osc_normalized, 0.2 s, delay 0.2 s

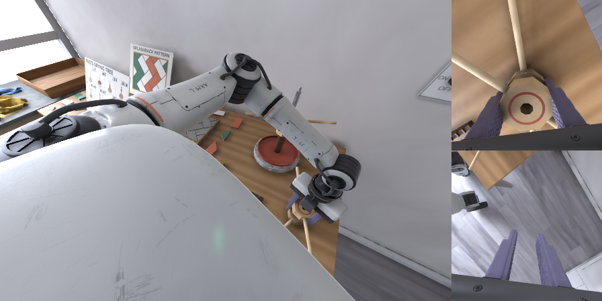R 469 -235 363, 0 0 -100, 93 -37 0, 32. L 425 61 19, 0 0 -100, -3 -100 0, 58. Base. Head 53 49. Camera 117 62 557, 40 53 -75, 80 -61 0

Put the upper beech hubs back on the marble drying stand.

[0.000, 0.000, 0.000, 0.000, 0.000, 0.000, 0.51, 0.000, 0.000, 0.082, 0.001, 0.000, -0.001, 0.26, 0.000, 0.000, 0.000, 0.000, 0.000]
